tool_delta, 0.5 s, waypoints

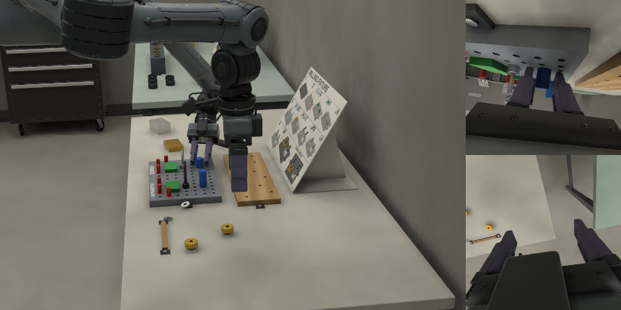R 0 486 1179, 0 100 0, 4 0 -100, 94. L -116 753 1945, -11 61 -78, 99 0 -14, 32. Base. Camera 793, -1 35 93, 100 2 0

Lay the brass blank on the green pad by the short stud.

L476494471503505504499 B500500500
